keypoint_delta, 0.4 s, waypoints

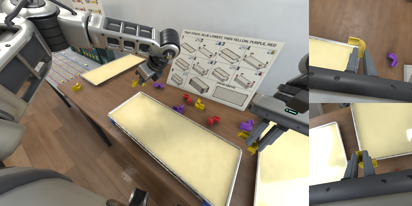R 262 275 123, -27 91 -33, -78 0 63, 12. L -52 274 404, -44 82 36, 64 0 77, 12. Base. Camera 1281, 0 71 70, 100 0 0

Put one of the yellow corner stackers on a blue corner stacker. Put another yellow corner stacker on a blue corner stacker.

R502530500490499508508499493 L502530502491499490507499509 B500500500
